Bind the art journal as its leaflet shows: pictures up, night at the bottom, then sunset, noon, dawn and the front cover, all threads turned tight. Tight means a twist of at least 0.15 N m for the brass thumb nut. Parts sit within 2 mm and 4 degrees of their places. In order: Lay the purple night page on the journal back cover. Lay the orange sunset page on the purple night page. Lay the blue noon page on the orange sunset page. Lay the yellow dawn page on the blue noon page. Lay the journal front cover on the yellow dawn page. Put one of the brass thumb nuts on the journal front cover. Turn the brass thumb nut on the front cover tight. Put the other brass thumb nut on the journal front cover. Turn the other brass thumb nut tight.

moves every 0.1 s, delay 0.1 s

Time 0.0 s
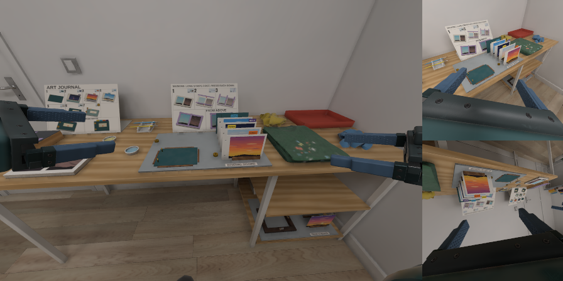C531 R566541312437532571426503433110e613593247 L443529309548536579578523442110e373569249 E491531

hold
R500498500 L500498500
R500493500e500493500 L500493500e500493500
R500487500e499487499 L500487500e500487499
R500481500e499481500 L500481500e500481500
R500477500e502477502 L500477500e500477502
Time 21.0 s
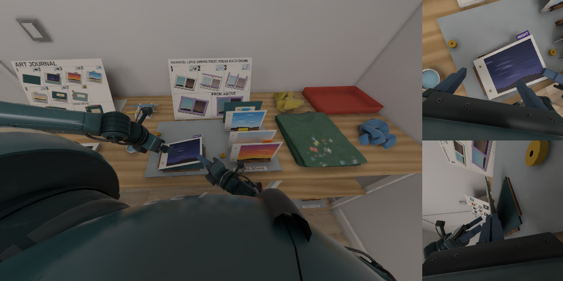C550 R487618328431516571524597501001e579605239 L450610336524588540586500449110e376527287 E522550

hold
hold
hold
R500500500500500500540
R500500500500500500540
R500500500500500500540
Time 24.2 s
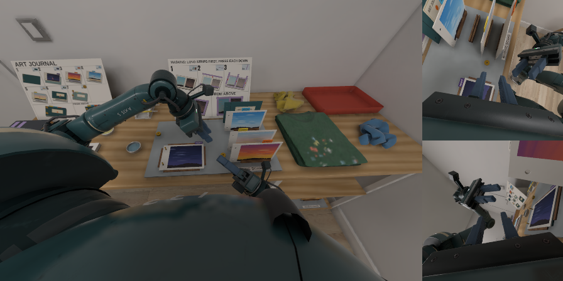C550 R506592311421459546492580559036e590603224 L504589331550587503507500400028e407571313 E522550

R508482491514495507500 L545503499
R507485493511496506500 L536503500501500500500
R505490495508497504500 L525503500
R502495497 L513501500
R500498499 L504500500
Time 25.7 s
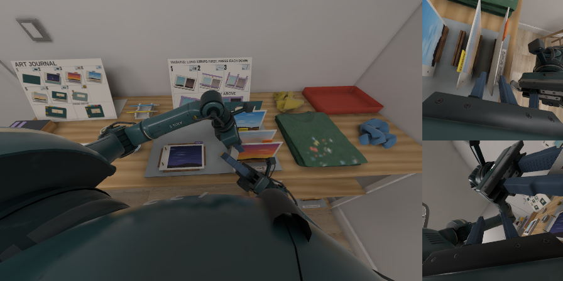C550 R509586309423447534483570570036e589604226 L526605331550587504507500400028e429581316 E522550

hold
hold
L500499500500500500472
hold
L500500500
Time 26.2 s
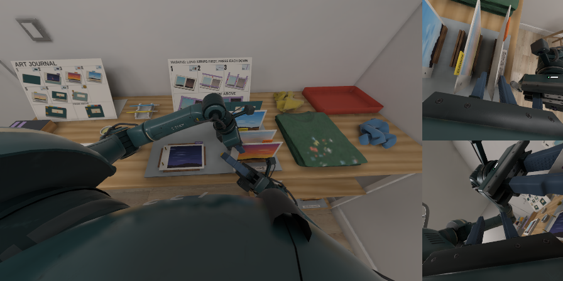C550 R509586309423447534483570570036e589604226 L527605331550587504507500400017e429582316 E522550

hold
hold
hold
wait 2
L500490500
L500481500
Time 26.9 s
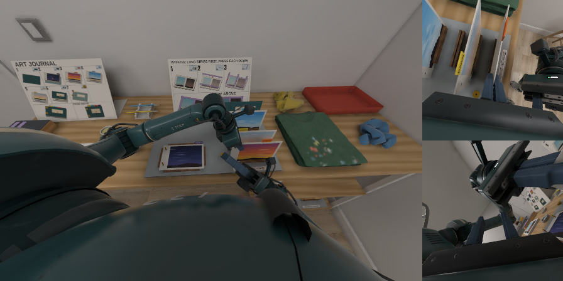C550 R509586309423447534483570570036e589604226 L526604331550587504507500400002e429581317 E522550

L500479500
L500483500
L500490500
hold
hold
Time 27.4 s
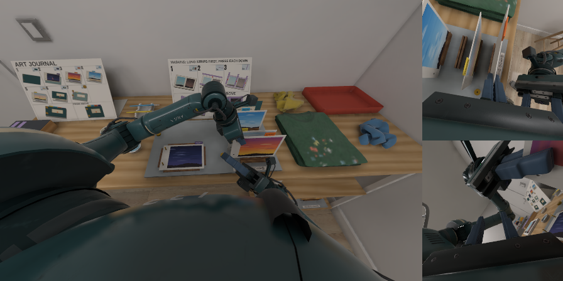C550 R509586309423447534483570570036e589604226 L526596331550587504507500400002e431578319 E522550

hold
L489493500498500500500
L477487499496500499500
L467481499495500499500
L461478499494500500500
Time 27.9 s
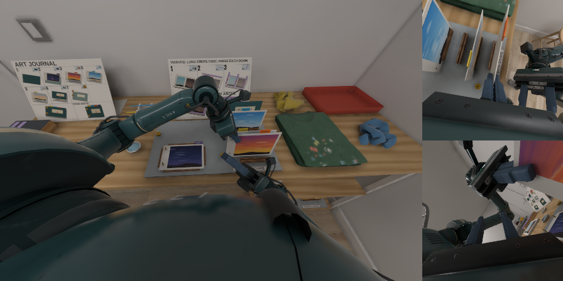C550 R509586309423447534483570570036e589604226 L518591331551586500507495400002e423576318 E522550

L458476499494500500500
L457476498494500500500
L457477498493500500500
L457476499493500500500
L457476499493500500500e469483485
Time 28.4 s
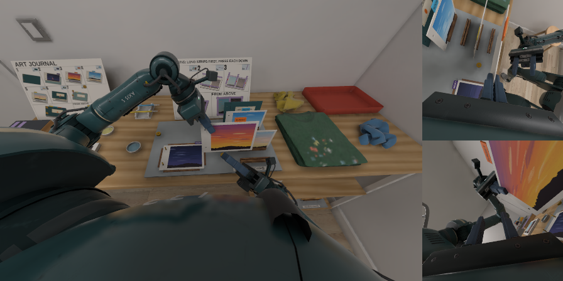C550 R509586309423447534483570570036e589604226 L494578329551585490507484402002e403566313 E522550

L457477498492500499500
L458479495489499499500
L461481493487498499500
L470487491485496498500
L478493489483495498500
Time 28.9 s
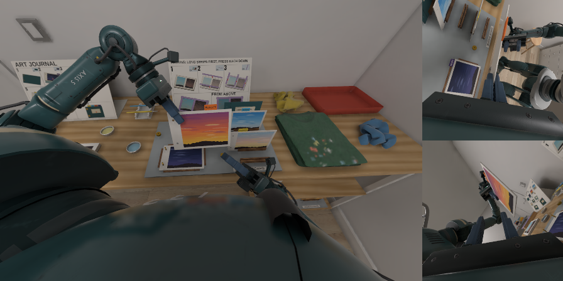C550 R509586309423447534483570570036e589604226 L473568326554580474510463407002e388556302 E522550

L483496488483495498500
L484497488484495498500
L485497489484494498500
L486496489485495497500
L489497491488496498500
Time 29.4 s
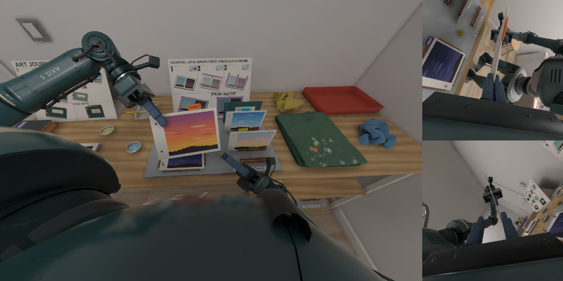C550 R509586309423447534483570570036e589604226 L464565319562565456516435426002e378543292 E522550

L493498495492497499500
L497499498496499499500
hold
hold
hold
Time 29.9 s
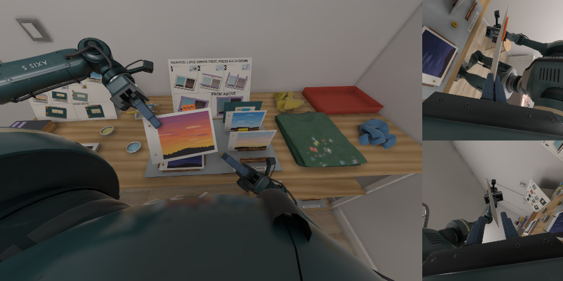C550 R509586309423447534483570570036e589604226 L463565318563562453517431430002e377534289 E522550

hold
R494494504
R488489508
R484487510 L499500500
R482486510
R484488507
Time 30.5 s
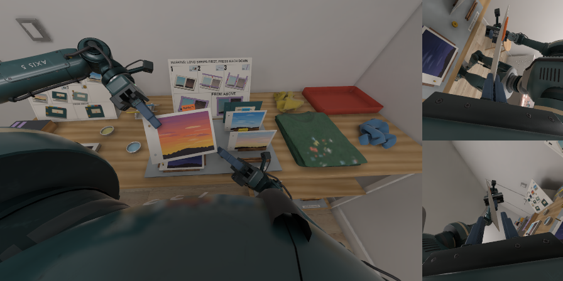C550 R502581313423447534483570570036e586604231 L463565318563562454517431430002e377533289 E522550

R487492505
R493496503
hold
hold
R501500500500500500464
hold
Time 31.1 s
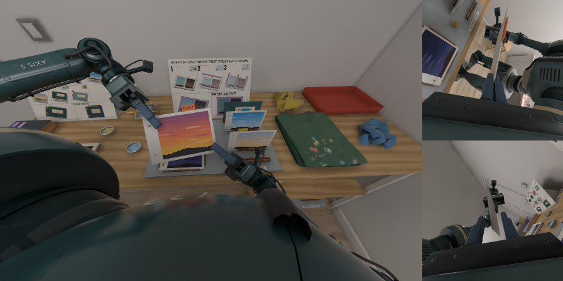C550 R499579314423447534483570570032e584604233 L463565318563562454517431430002e377533289 E522550

hold
hold
hold
hold
hold
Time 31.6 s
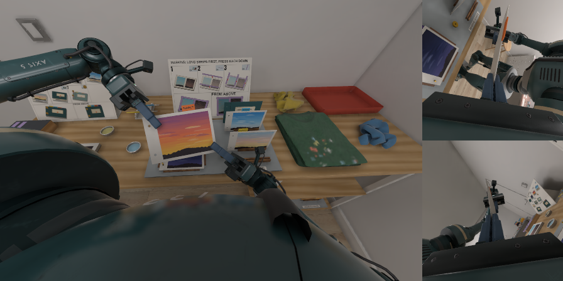C550 R499579314423447534483570570002e584604233 L463565318563563454517431430002e377533289 E522550

hold
L500500500499500500528
hold
hold
hold
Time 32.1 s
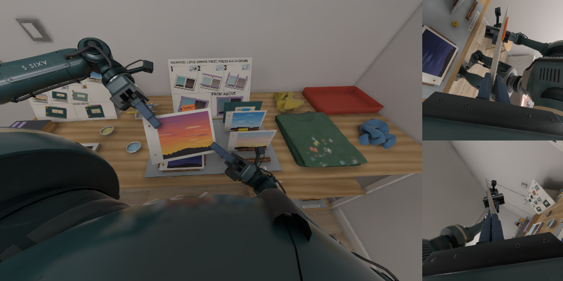C550 R499579314423447534483570570001e584604233 L463565318563562453517430430020e377534289 E522550

hold
hold
R500504497499500500500 L496495503e500495499
R500512492497501499500 L487487509e499495499
R500517494493503496500 L480483515503499501500e499488496
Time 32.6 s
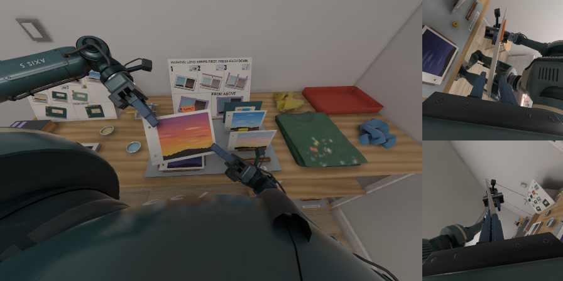C550 R499581312423448536484571568001e584605231 L460562320563562453517430430030e377533289 E522550

R498516503488504494500 L478484518507498503500e499476493
R498514509485505493500 L482492516510497505500e499469489
R498513511484505493500 L491504511513496506500e498469484
R498514511484505493500 L496512507516495507500e499470481
R497514510484506493500 L497513505517495507500e499474479
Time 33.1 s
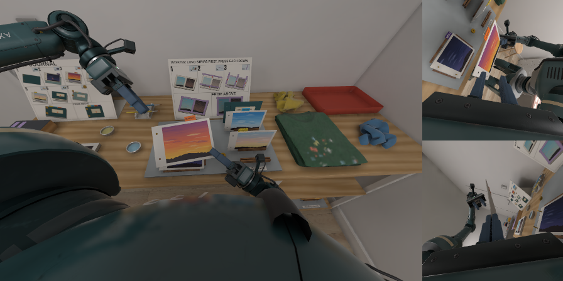C550 R498589316421471554500588547001e589603229 L452561327559576472528449419030e376518282 E522550

R498515510484506492500 L498513505516495507500e500478481
R498514510484505492500 L498513506516494507500
R498514510485505493500 L497513507516494507500
R498515509485505493500 L497512506516495507500
R498518511485505493500 L497515506516493507540
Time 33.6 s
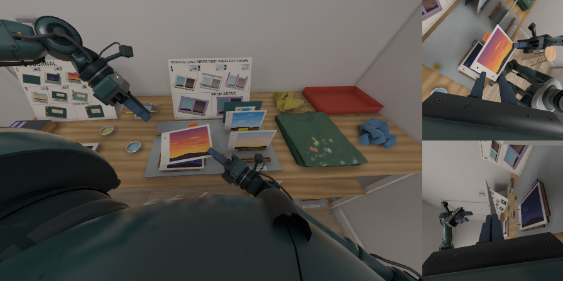C550 R497598322426501567517597518001e594598236 L451568331549587503542480412030e377506272 E522550

R497524514486505493500 L497521507514490507540
R495527515489504495500 L498529507511488506540
R495525514 L498538506508485504540
R497517509 L499539505504484502540
R499508504 L501535503501485500540
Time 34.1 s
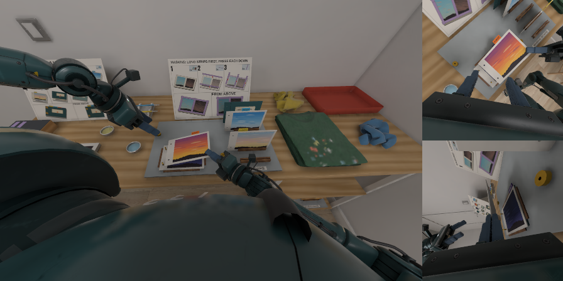C550 R495610329430517570525597502001e590598242 L450585334536589530563500423070e384495276 E522550

L501533501500487500540e502511526
L501536502500486500500e480545519
L500540504501483500500
L500537505501484500500
L500528504501488500500
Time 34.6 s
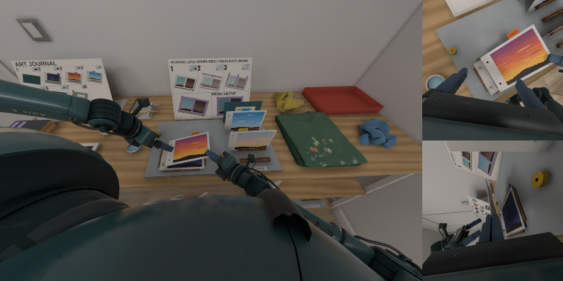C550 R495610329430516570525597502001e590598242 L451605336527588538582499443110e378517287 E522550

L500517502501493500500
L500506500500497501500
L500501500
L500500500500500500500
hold
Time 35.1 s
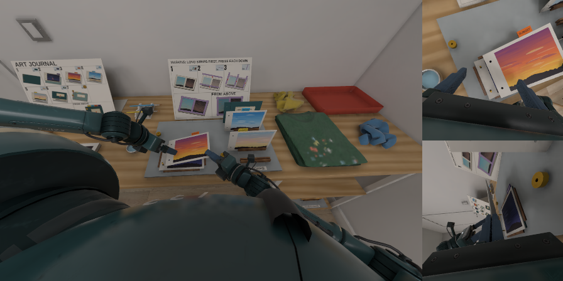C550 R495610329430516570525597502001e590598242 L450610336524588540586500448110e377525288 E522550

hold
R499500500
R492503499
R485506498
R483506498499501501500
R485506498
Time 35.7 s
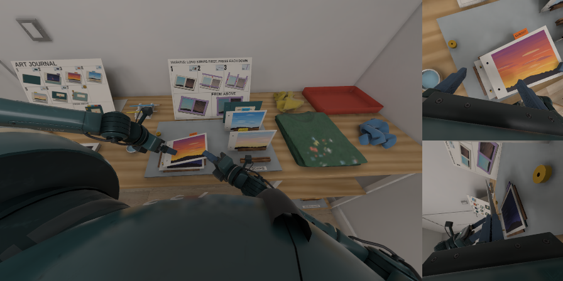C550 R491612329430516570524597502001e585601242 L450610336524588540586500448110e377525288 E522550

R491506499
R497506500
R499506500
R500508499
R500508499
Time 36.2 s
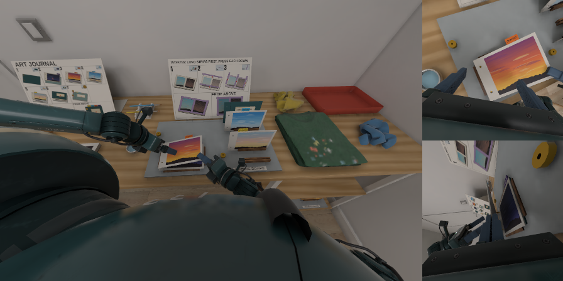C550 R487616328431516570524597501001e581603240 L450610336524588540586500448110e377525288 E522550

R500507500
R500505500500500500500
hold
hold
R500500500
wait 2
R500500500500500500540
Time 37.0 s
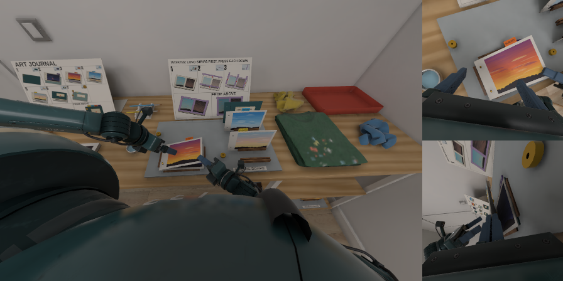C550 R487618328431516570523597501001e580604239 L450610336524588540586500448110e377525288 E522550

R500500500500500500540
R500500500500500500540
R500500500500500500540
R500500500500500500540
R500500500500500500536
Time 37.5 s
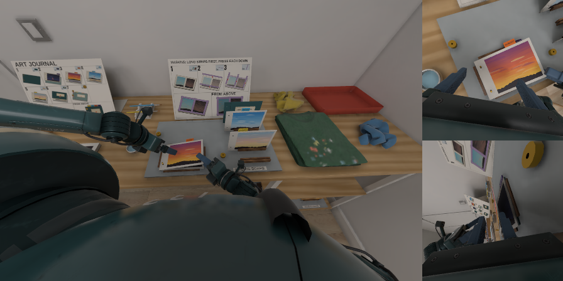C550 R487618328431516570523597501045e580604239 L450610336524588540586500448110e377525288 E522550

hold
hold
hold
hold
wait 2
R508501501 L507496505500505500460
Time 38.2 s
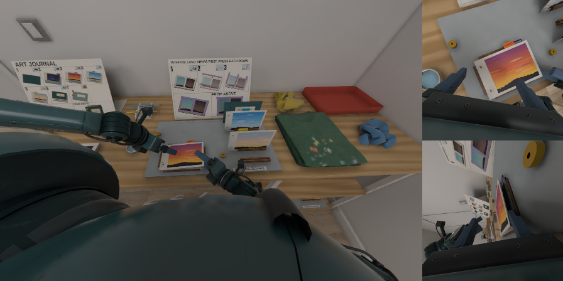C550 R487618328431516570523597501067e580604240 L450610336524588540586500448110e377525288 E522550

R516501503 L515492511500510500460
R520501504 L521490516500513500460
R520500501 L524488519500516499460
R515494488501500500500 L526486520500517499460
R510489476502499501469 L527486519501518499460
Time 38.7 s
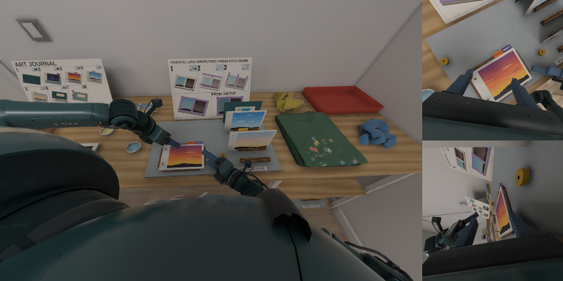C550 R495618328431516570523597501067e588601237 L460604344533588534572499430074e378546290 E522550

R509483477507498503500 L527486518501518499460
R509479484513496506500 L527486519501518499467
R508479489515495507500 L527487519500518499500
R507479492516495507500 L527487519500518500500
R508479492516495507500e496504488 L527486519501518500500
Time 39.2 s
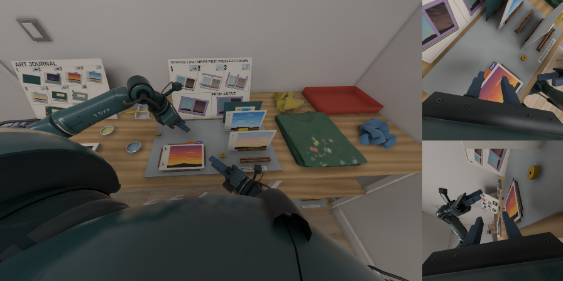C550 R500607318426497567514597521036e591602226 L475597354544587521544499410029e393567302 E522550

R508480491515494507500e496504490 L528486520501518499500
R508480491515494507500 L531487521501517499500
R508480492516495507500 L536489522501516499500
R508480491515495507500 L540492523500513499500
R508480490515495507500 L543496523500509500500
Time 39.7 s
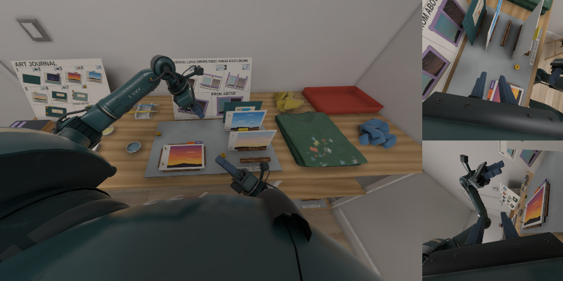C550 R504596314422468553498587549036e589604223 L493590366550587506513500401027e415570318 E522550

R509481491515495507500 L544501522501504500500
R508482491514495506500 L542504520501501500500
R506485493512496505500 L533505516
R504490495508497504500 L523504512
R502495497504498502500 L512502507
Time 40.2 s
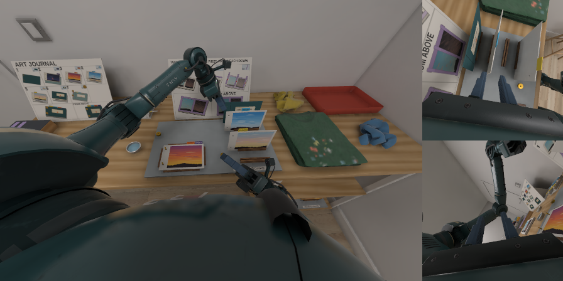C550 R508587309422448536484571568036e588604225 L513590376550587502506499400027e436567326 E522550

hold
hold
hold
hold
L505509500
